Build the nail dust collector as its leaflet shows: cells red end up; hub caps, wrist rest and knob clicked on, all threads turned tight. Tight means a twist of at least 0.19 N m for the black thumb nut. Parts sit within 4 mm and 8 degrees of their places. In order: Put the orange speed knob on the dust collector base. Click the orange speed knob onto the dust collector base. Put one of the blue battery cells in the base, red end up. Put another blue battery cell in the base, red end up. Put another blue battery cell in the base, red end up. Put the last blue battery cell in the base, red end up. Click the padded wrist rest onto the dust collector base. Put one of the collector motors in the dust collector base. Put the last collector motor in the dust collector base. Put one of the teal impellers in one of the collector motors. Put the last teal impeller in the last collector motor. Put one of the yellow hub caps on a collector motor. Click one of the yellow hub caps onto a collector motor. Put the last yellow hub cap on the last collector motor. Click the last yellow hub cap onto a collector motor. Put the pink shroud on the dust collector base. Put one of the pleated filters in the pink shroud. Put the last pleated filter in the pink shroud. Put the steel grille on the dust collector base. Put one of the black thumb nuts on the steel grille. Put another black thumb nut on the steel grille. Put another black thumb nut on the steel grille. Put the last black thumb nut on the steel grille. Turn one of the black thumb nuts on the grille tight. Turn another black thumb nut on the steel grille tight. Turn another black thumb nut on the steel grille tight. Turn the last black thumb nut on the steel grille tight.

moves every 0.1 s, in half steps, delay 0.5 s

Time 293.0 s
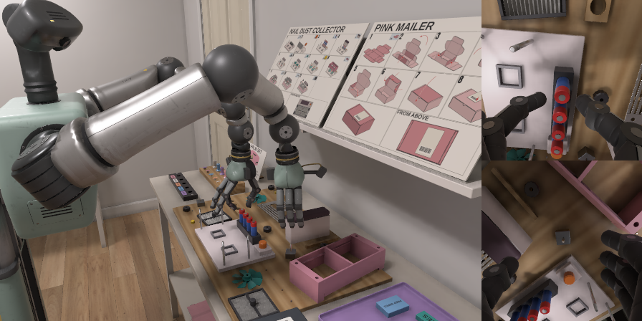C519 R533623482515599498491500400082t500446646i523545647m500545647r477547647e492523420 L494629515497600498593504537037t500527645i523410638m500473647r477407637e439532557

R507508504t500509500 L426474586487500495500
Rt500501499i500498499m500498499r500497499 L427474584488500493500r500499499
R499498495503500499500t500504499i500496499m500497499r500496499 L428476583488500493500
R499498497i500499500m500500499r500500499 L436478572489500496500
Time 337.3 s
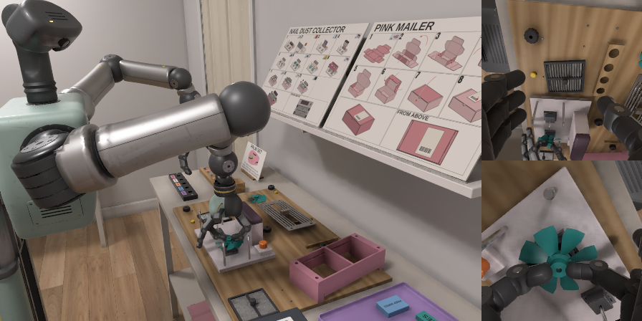C519 R485645480500600500401500514012t500482629i523578645m500511630r477581644e498539416 L459616556509597478593500537075t500547645i523455647m500454647r477454647e383531594

R499498497
hold
hold
hold
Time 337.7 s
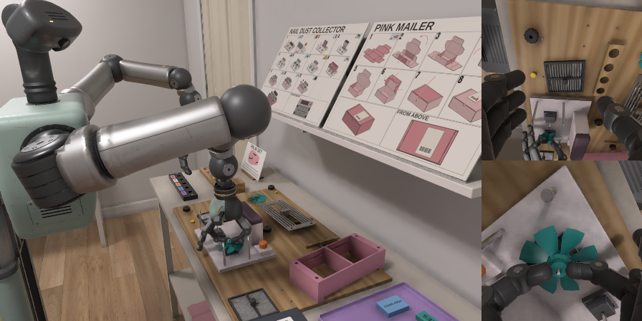C519 R485646480501600500401501514012t500482629i523578645m500511630r477580645e499540417 L459616556509597478593500537075t500547645i523455647m500454647r477454647e383531594

hold
hold
Lt500502500i500497500m500499500r500498500
Lt500508502i500484500m500493501r500484500
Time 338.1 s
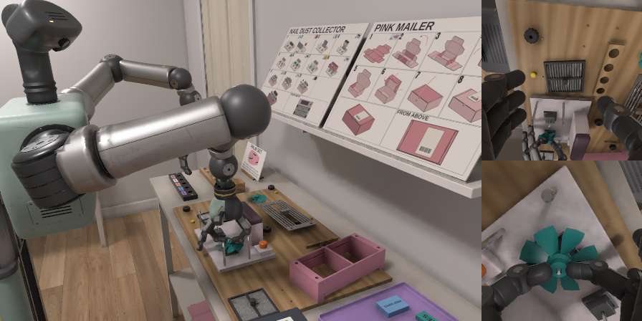C519 R485646480500600500401501514012t500482629i523578645m500511630r477579645e499540417 L459616556509597478593500537075t500547645i523455647m500454647r477454647e383531594

Lt500516503i500467497m500483502r500469497
Lt500524501i500460492m500476500r500457491
Lt500521499i500458483m500479499r500461486
Li500474486m500487498r500476488
Lt500508498i500484489r500487491
Li500493494r500491493
hold
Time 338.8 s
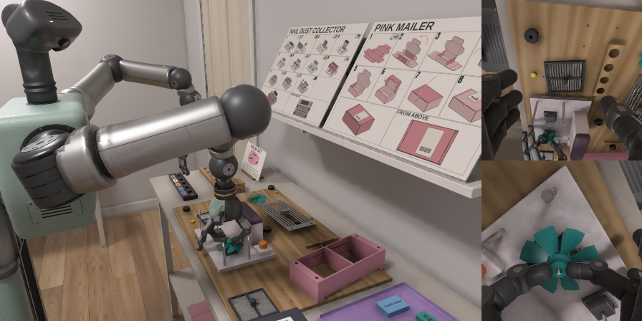C519 R485646480501600500401501514012t500482629i523578645m500511630r477579645e499540417 L459616556509597478593500537095t500556647i523433647m500443649r477434647e383531594

Rt500503498m500495497r500499500 L507502500502504501500t500498500m500503500
Rt500501500m500499500r500499500 L525512505508510502500t500493500m500506500
Rt500499500m500501500r500501500 L549528515514520504500t500490500m500509500
Rr500501500 L573542522520530505500t500489499m500510499
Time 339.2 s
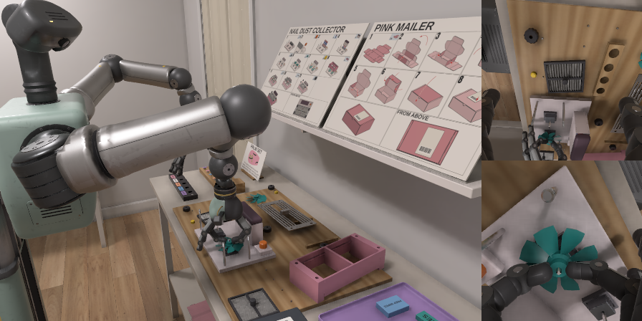C519 R485646480501600500401501514012t500482629i523578645m500511630r477579645e499540417 L459616556509597478593500537126t500573646i523400631m500426647r477402633e383531594

Rt500498500m500501500 L589550527526536506500t500491499m500511499
R499494497 L596552529530540504500t500492500m500511500
R498484496t500495500m500504500 L598556530531542500500t500494500m500511500e618520435
R497468498t500492499i500512494m500510499r500511494 L594554530530540497500t500494500m500511500e602534438
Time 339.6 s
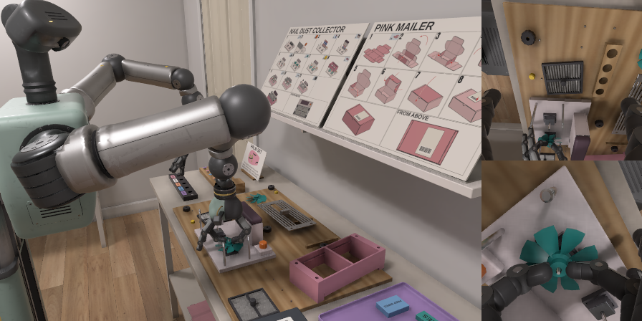C519 R485646480501600500401501514013t500482629i523578645m500512631r477578645e499540417 L463618557507598481595500532122t500570646i523398629m500431647r477397629e391530592

R499454495t500490501i500517491m500512500r500517489 L593556532530540497500t500494500m500512499e594550440
R505448484503496499500t500489501i500519489m500513500r500517489 L591552531529540494500t500493499m500512494e581560446
R516452465504490500500t500491500m500510500r500514490 L576548524525532494500t500492500m500512490e557558459
R529458440507482500500t500495500i500506495m500507500r500509493 L546542516517520494500t500491500m500511487e537546473
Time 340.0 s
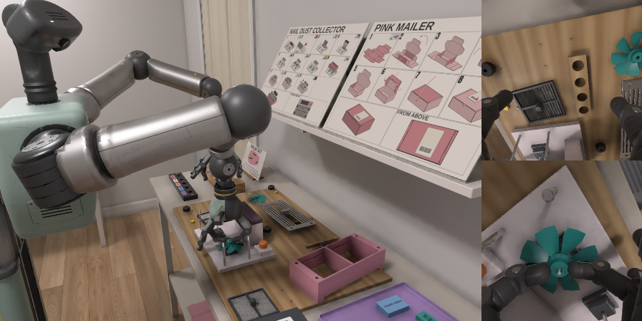C519 R485645480500600500401500514016t500480629i523578645m500513631r477579645e499539416 L483629564500600498600501505099t500560645i523398629m500444647r477397629e417530579

R538460420512474500500i500504497r500506495 L523530509509510496500t500491497m500510489
R544458407514470499500t500499500 Lt500491494m500510493
R547456402514470499500i500504497r500503497 Lt500491491m500510497
R548456400513470501500i500504496 Lt500491488m500506499
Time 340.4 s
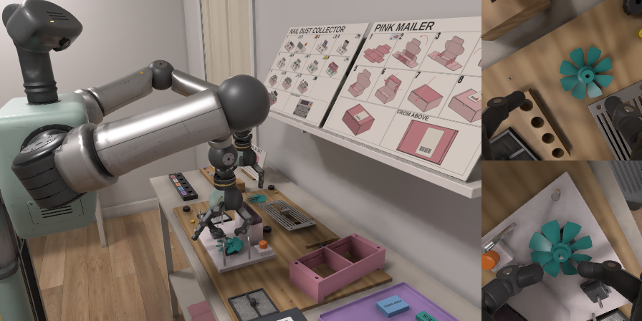C519 R486636478501600501401501512038t500471630i523595635m500526631r477595636e498533409 L503641572504598518597501475077t500553645i523398629m500459644r477397629e434541568

R549458401512468503500t500501500e451510378 Lt500490488m500505499
R548460408512470503500i500503497e452514401 Lt500490492m500502500
R541464420511474502500e457512423 Lt500492496
R529472440508480502500 Lt500493499
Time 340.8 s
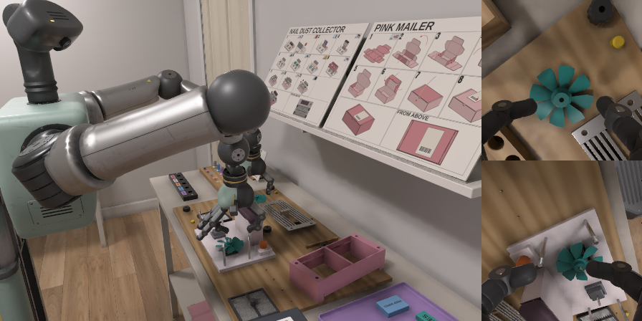C519 R495627461500599511400501493046t500467629i523599633m500531631r477600631e494531380 L508647573507597523595501469054t500543642i523398629m500471631r477397629e436544567

R516484465503488502500 Lt500494500
R505492487502494501500
Ri500504496
hold
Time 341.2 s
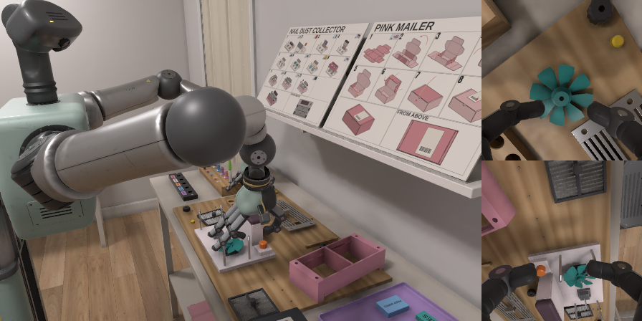C519 R506619440494598520404500471046t500467629i523599632m500531631r477600631e483534356 L508647573507597523595500469037t500531629i523398629m500477631r477397629e436544567

hold
hold
hold
hold
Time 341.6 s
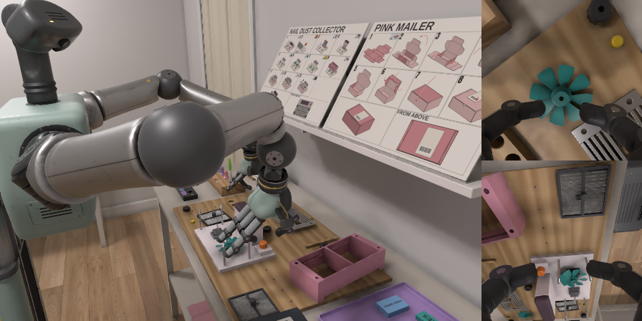C519 R509616434491597523407500463046t500468629i523600632m500531631r477600631e480535352 L508647573507597523595500469030t500525629i523398629m500477631r477397629e436544567

L496500502
hold
L497498501
hold
L497500501
L496512500
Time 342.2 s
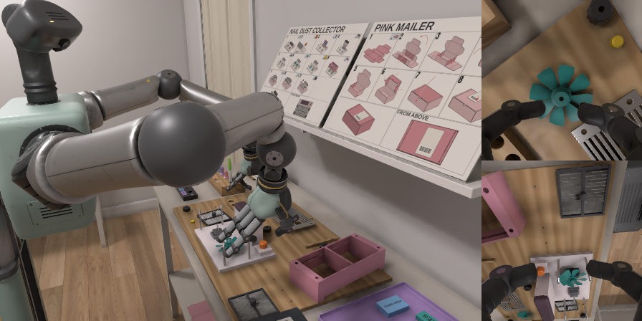C519 R509616434491597523407500463046t500468629i523600632m500531631r477600631e481535353 L508647573507597523595500469029t500524629i523398629m500477631r477397629e436544567

L496528500
L496534500
L498530499
L498516499
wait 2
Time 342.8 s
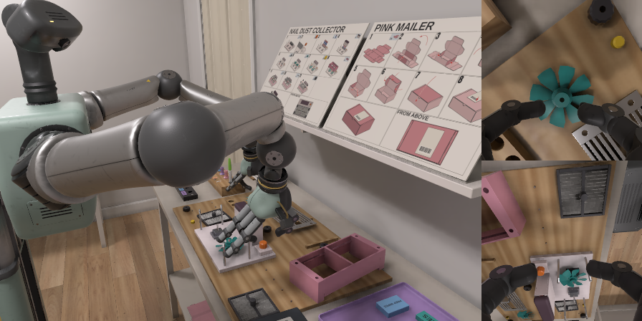C519 R509616434491597523407500463046t500468629i523600632m500531631r477600631e481535353 L507649573507597523595500469029t500524629i523398629m500477631r477397629e436546567

hold
Lt500501500m500502500
Lt500497500m500505500
Lm500505500
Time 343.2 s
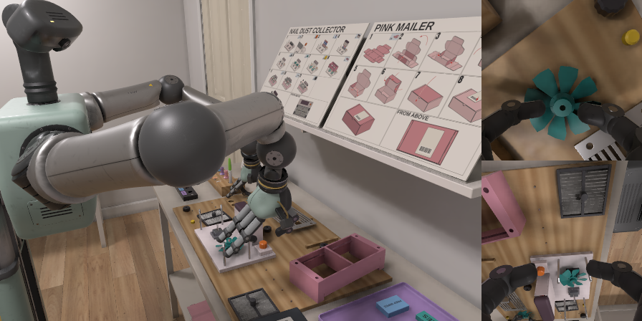C519 R509616434491597523407500463046t500468629i523600632m500531631r477600631e481535353 L507654573507597523595500469029t500524629i523398629m500477631r477397629e437549566

Lt500496500m500505500
Lt500496500m500505500
Lm500505500
Lt500497500m500505500
Lt500496500m500505500
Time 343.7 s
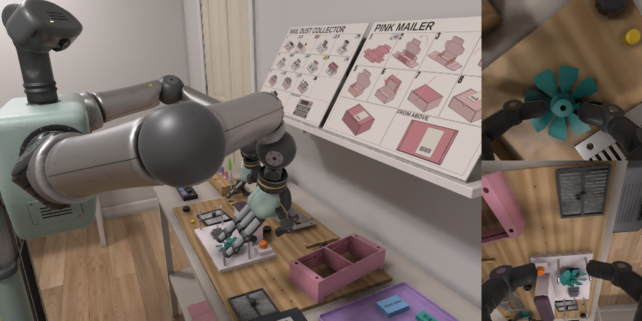C519 R509616434491597523407500463046t500468629i523600632m500531631r477600631e481535353 L507654573507597523595500469025t500523629i523398629m500480631r477397629e437549566

Lt500496500m500505500
Lt500500499m500501499
L497500501t500499498i500502502m500504497r500501501
Lt500497497i500504504m500507495r500504504
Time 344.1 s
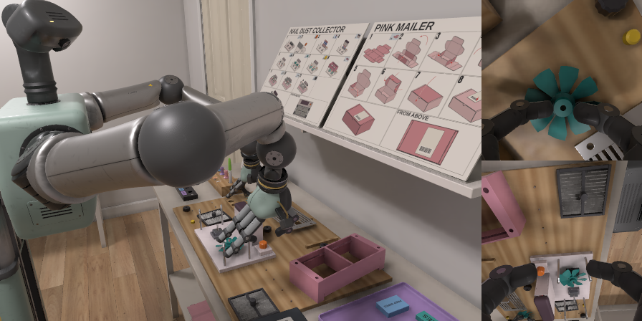C519 R509616434491597523407500463046t500468629i523600632m500531631r477600631e481535353 L507654573507597523595500469016t500520629i523398629m500486631r477397629e437549566

Lt500496497i500506505m500508495r500508506
Lt500496498i500506505m500507497r500508506
Lt500495498i500506505m500508497r500506505
Li500506505r500507505
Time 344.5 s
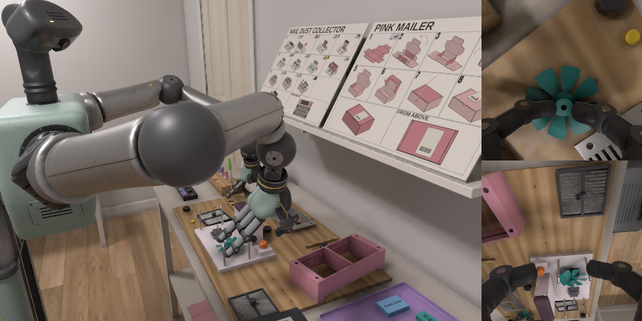C519 R509616434491597523407500463046t500468629i523600632m500531631r477600631e481535353 L507654573507597523595500469013t500519629i523398629m500488631r477397629e437549566

L497496501i500507505m500507497
L497482501
L497466501t500495498i500502502m500508496r500506504
L497454501t500494498i500503502m500508496r500506504
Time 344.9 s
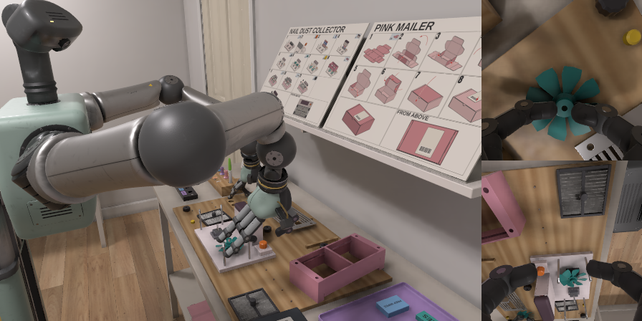C519 R509616434491597523407500463046t500468629i523600632m500531631r477600631e481535353 L507654573507597523595500469012t500518628i523404634m500488630r477405635e437549566

L498448499
L498444499i500502501r500504502
R497498501 L497444501
L494446499
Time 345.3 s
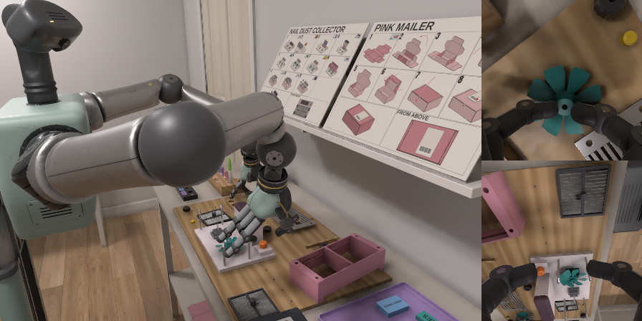C519 R509616434491597523407500463046t500468629i523600632m500531631r477600631e481535353 L507650573507597523595501469011t500518629i523410639m500489630r477411639e436547567

L494448494m500509495r500503501
L491450488
R497498501 L487456478r500504502
L480462463500498500500r500504502
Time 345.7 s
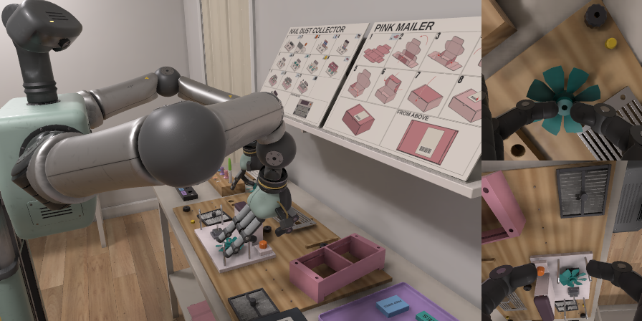C519 R509616434491597523407500463046t500468629i523600632m500531631r477600631e481535353 L507639573507597523595500469010t500517629i523415643m500489631r477416643e434540567

L473472447500496500500
L462484424500494500500e498474487
L452494404500492500500e503464476
L446498391500492500500e509466468
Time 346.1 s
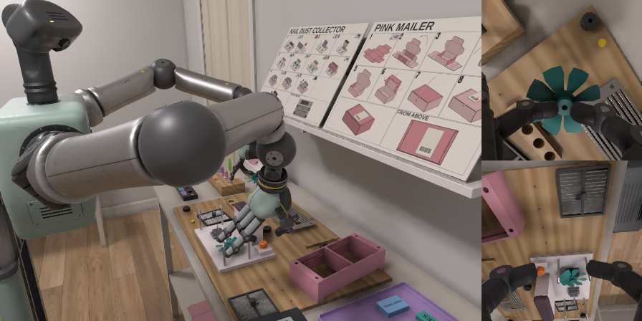C519 R509616434491597523407500463046t500468629i523600632m500531631r477600631e481535353 L506629570507597523595500469010t500517629i523416643m500489631r477419644e432534568

L445498388500492500500e515468460
L446500391499492502500e517476459
L445500393497492501500e519478453
L447500394497492501500e519474444
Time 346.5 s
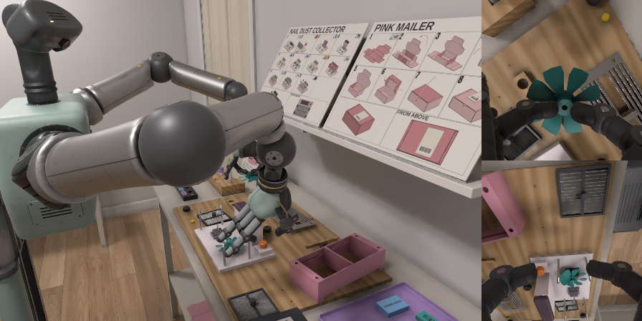C519 R509616434491597523407500463046t500468629i523600632m500531631r477600631e481535353 L499625555507597524596500473010t500517629i523416643m500489631r477422645e431528565

L445500393499492502500e524480440
L452500404500492500500e526490445
L461506421500494500500e519486444
L472516446e515492455
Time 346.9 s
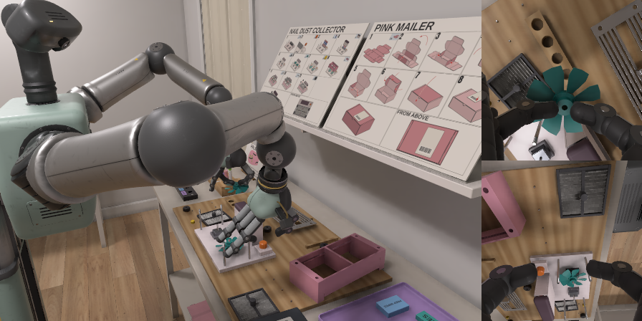C519 R509616434491597523407500463046t500468629i523600632m500531631r477600631e481535353 L487625531505597524598500479010t500517629i523416643m500489631r477422645e434521557

L481524465499498502500e516508472
L486532480e518522485
L492538490498498499500e518526490
L495538497
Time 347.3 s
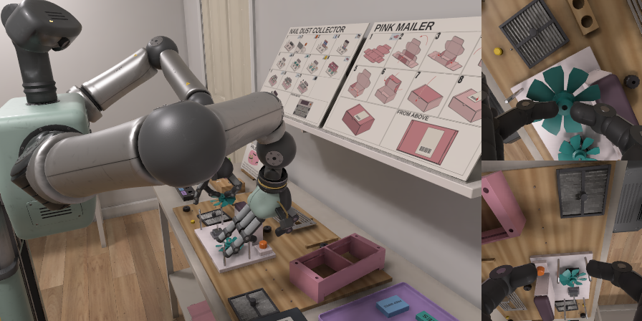C519 R509616434491597523407500463046t500468629i523600632m500531631r477600631e481535353 L477626510504597525599500484010t500517629i523416643m500489631r477422645e439517544

L497534498
L497522501
hold
hold
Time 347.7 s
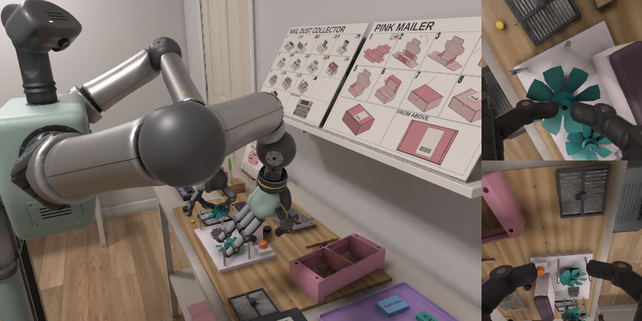C519 R509616434491597523407500463046t500468629i523600632m500531631r477600631e481535353 L475633504503597525599500486010t500517629i523416643m500489631r477422645e442520539

L497498501
hold
L497500501496500500500
L497500501488500500500
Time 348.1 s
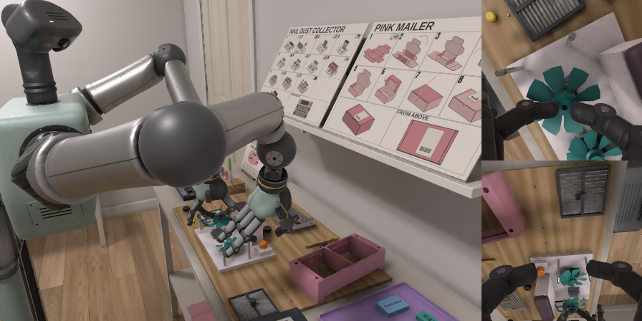C519 R509616434491597523407500463046t500468629i523600632m500531631r477600631e481535353 L475638504503597524599500486010t500517629i523416643m500489631r477422645e444523539

L496502502485500498500
L496504502485500498500
hold
hold
hold
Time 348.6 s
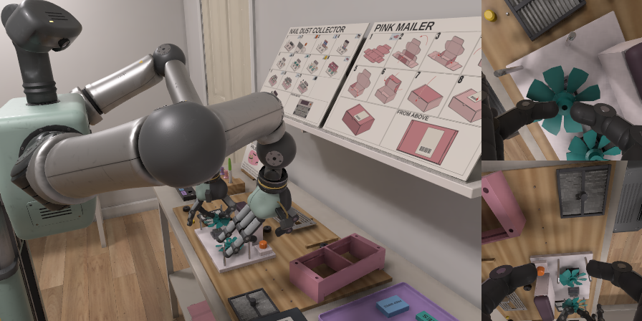C519 R509616434491597523407500463046t500468629i523600632m500531631r477600631e481535353 L475638504503598521599500486010t500517629i523416643m500489631r477422645e443524542

hold
hold
L496502502
L497506501
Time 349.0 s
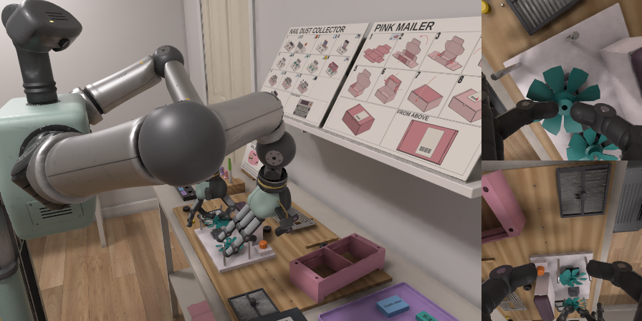C519 R509616434491597523407500463046t500468629i523600632m500531631r477600631e481535353 L474639504504599514599498486010t500517629i523416643m500489631r477422645e441525547

L497506501
L497504501
L497506501
L497508501
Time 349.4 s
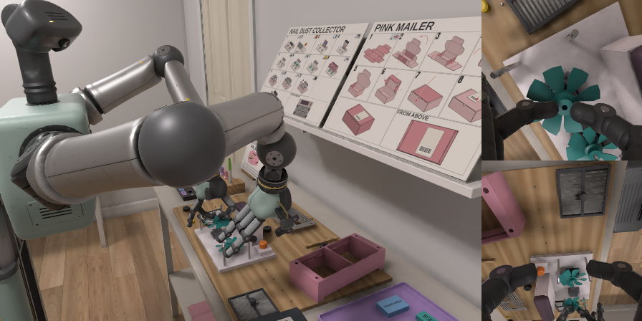C519 R509616434491597523407500463046t500468629i523600632m500531631r477600631e481535353 L474639504504599514599498486010t500517629i523416643m500489631r477422645e441525547

L497510501
L497510501
L497510501
L499510502
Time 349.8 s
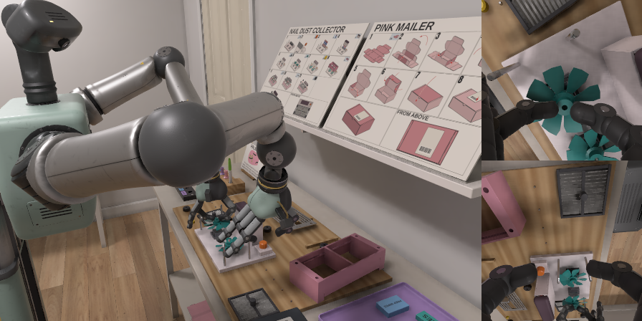C519 R509616434491597523407500463046t500468629i523600632m500531631r477600631e481535353 L474640504504599514599498486010t500517629i523416643m500489631r477422645e442526547

L499510502
L497510501
L497506501
L497502501
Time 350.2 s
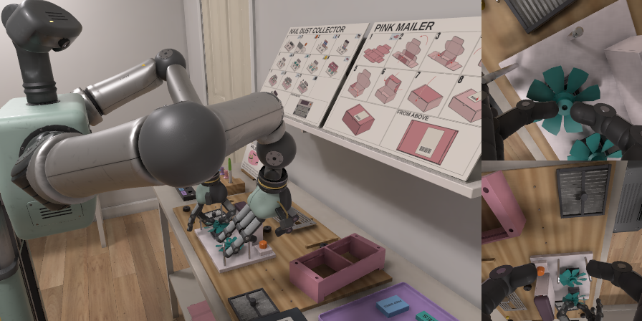C519 R509616434491597523407500463046t500468629i523600632m500531631r477600631e481535353 L474643504504599514599498486010t500517629i523416643m500489631r477422645e443528547

hold
hold
hold
Lm500508496
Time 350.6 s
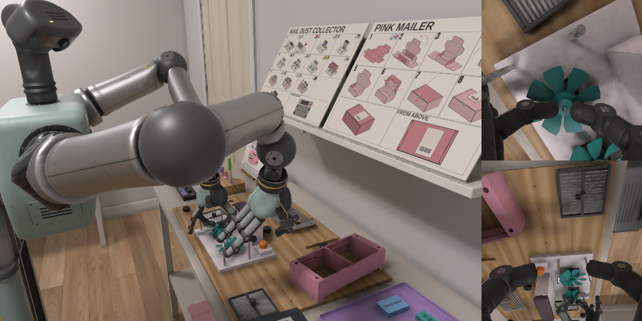C519 R509616434491597523407500463046t500468629i523600632m500531631r477600631e481535353 L474645504504599514599498486010t500517629i523416643m500489631r477422645e444529546

Lt500497498i500498499m500504498
Lt500501500i500499500m500501500
Lm500499500
Lt500501500
Lt500502500m500498500
Li500498499m500497500r500497499
Lt500505500i500495497m500493500r500493496
Lt500508500i500490493m500490500r500486492
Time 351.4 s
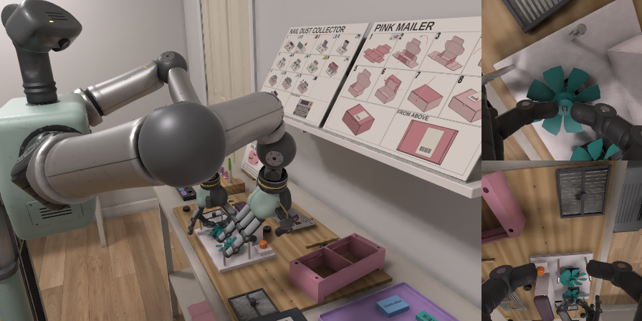C519 R509616434491597523407500463046t500468629i523600632m500531631r477600631e481535353 L474645504504599514599498486011t500518629i523416643m500489631r477422645e444529546

Lt500506500i500489492m500491500r500483489
Lt500503500i500493495
Lr500489492
Li500493494r500492494
Li500493494
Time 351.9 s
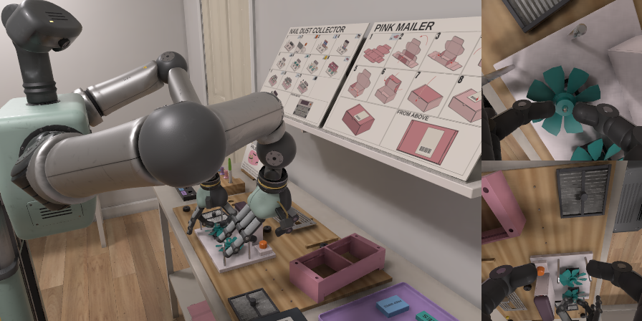C519 R509616434491597523407500463046t500468629i523600632m500531631r477600631e481535353 L474645504504599514599498486021t500522629i523411640m500483631r477416642e444529546

Lr500497497
hold
Li500497497
L497496501r500499499
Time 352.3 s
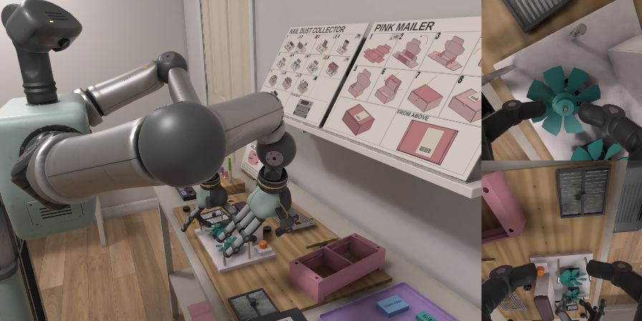C519 R509616434491597523407500463046t500468629i523600632m500531631r477600631e481535353 L474645504504599514599498486030t500525629i523404635m500478631r477401632e444529546

L497492501i500498498
L497478501i500497497
L497460501
L494448506500504500500
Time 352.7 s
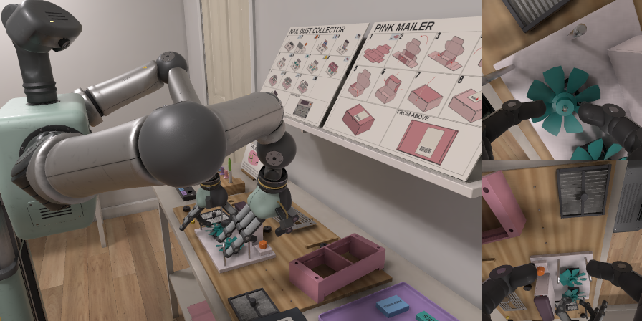C519 R509616434491597523407500463046t500468629i523600632m500531631r477600631e481535353 L474645504504599514599498486030t500525629i523399631m500477631r477398630e444529546

L486444515502508501500
L471454534504518500500e467460520
L452472557508530502500e459462534
L434488579511542504500
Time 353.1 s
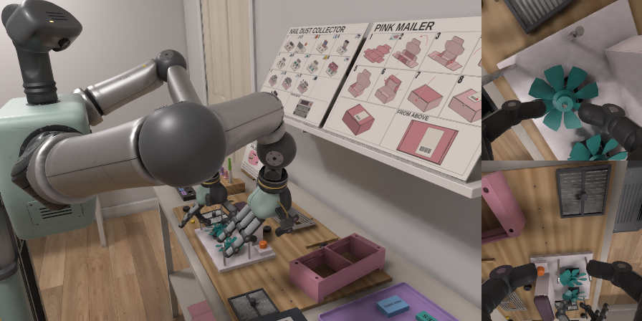C519 R509616434491597523407500463046t500468629i523600632m500531631r477600631e481535353 L474640504504599514599498486030t500525629i523400631m500477631r477397629e442526547

L423496594511548504500
L429510588511546502500
L444528567508536502500
L464546541506524501500e496546542
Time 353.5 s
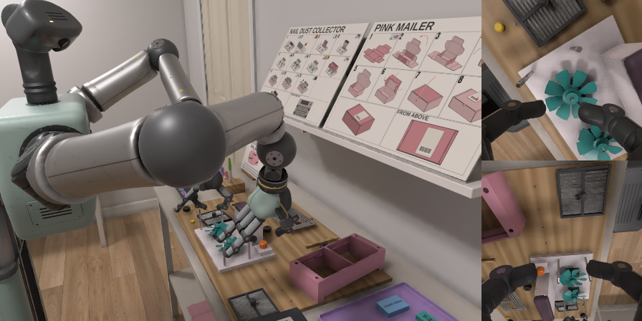C519 R509616434491597523407500463046t500468629i523600632m500531631r477600631e481535353 L469631511506598517596499472030t500525629i523400631m500477631r477397629e435518552

L481560524504512500500e518562529
L491562511502504501500e525564517
L495556504e522564513
L497536501e513550513
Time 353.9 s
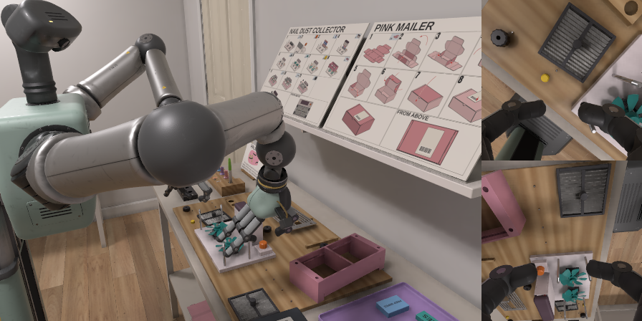C519 R508616434491597523407500463046t500468629i523600632m500531631r477600631e481535353 L454634529510597521582504443030t500525629i523400631m500477631r477397629e424517565

L496514500e506524506
Le502506501
hold
Lt500499500i500497498
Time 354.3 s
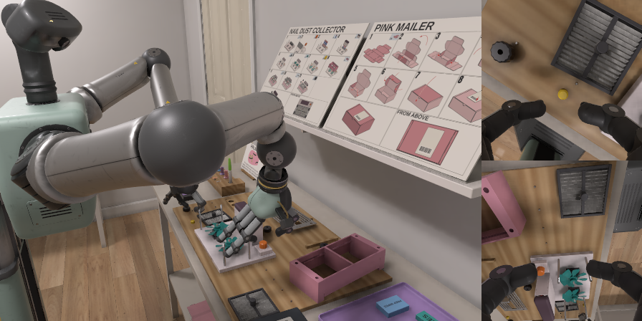C519 R509616434491597523407500463046t500468629i523600632m500531631r477600631e481535353 L452647532511597522578506438030t500525629i523400631m500477631r477397629e428530570

L499506502t500496500m500504500
L498516503t500498499i500498498m500503499r500501501
L498524503t500496498i500502502m500506497r500504504
L497524501t500498500i500499499m500501500r500499500
